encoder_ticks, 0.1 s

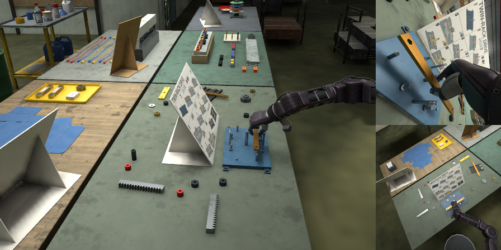R joints 76 31 -81 81 35 -68 36, 659 -152 79, 17 -37 -91, 96 25 8, 6, tips 13 26 104, 13 51 105, 6 38 53, -9 36 47, -18 35 43. Torso joints 679. Base. Camera 433 1037 739, 35 -81 -46, -92 -39 -2
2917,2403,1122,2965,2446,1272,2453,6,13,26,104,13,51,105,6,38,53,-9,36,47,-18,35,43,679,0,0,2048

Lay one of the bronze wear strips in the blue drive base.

2909,2402,1114,2963,2434,1281,2466,0,17,56,90,19,22,89,6,38,53,-9,35,47,-18,34,44,679,0,0,2048
